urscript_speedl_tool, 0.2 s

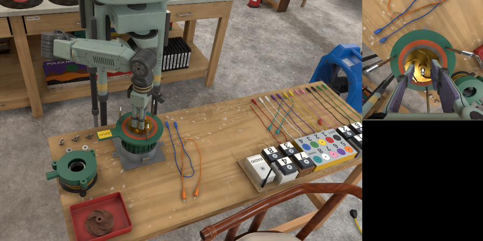R -42 832 862, 0 100 0, -27 0 -96, 38. Base. Camera 998, 9 69 72, 99 -13 0

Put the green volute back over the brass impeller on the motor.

speedl(in_tool([0.000, 0.000, -0.150, 0.00, 0.00, 0.00]), a=5)
rq_move(174)
set_base([0.000, 0.000, 0.00])
